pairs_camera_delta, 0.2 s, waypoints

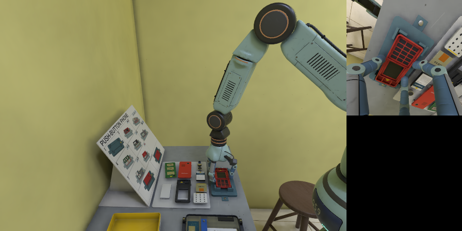R 179 246 876, 4 93 35, -100 1 9, 56, tips 0 -53 147, 23 15 147, -23 14 147. Base. Camera 573, -6 -94 -34

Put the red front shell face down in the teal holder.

position x=-1 y=+4 z=+1 rotation rx=+0.0 ry=-0.1 rz=+0.0 grip=-15 thumb thumb_x=+0 thumb_y=+5 thumb_z=+0 index index_x=+0 index_y=-2 index_z=-1 middle middle_x=+1 middle_y=-4 middle_z=-1
